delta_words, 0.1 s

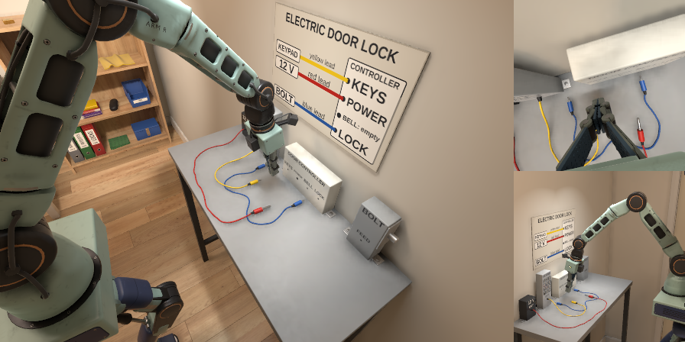R 53 552 587, 20 97 13, 53 0 -85, 0. Base. Camera 615, 0 69 72, 100 0 0

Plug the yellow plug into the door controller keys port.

R right 0 tipaway 0 open 28 B500500500
